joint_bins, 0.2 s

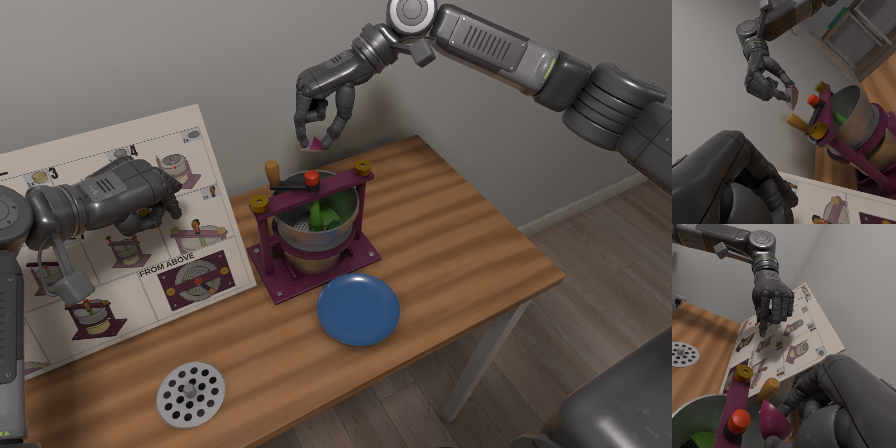R joints 88 16 -69 62 111 -65 -32, 567 52 237, -12 29 -95, 27 93 25, 8, tips 15 30 124, 15 62 125, 7 44 63, -10 43 56, -22 42 51. L joints 61 57 -43 78 123 -67 -74, 555 283 201, 32 -39 -87, -17 87 -45, 0, tips 21 -44 80, 18 -48 125, 7 -44 75, -10 -40 66, -22 -39 60. Torso joints 269. Base. Camera 73 301 666, 57 -34 -75, -48 -87 2

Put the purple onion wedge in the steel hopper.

126 118 132 99 132 120 115 0 129 128 129 128 128 128 128 128 128 128 128 128 128 128 128 128 128 128 128 128 128 128 0 128 128 128 128 128 128 128 128 128 128 128 128 128 128 128 128 128 128 128
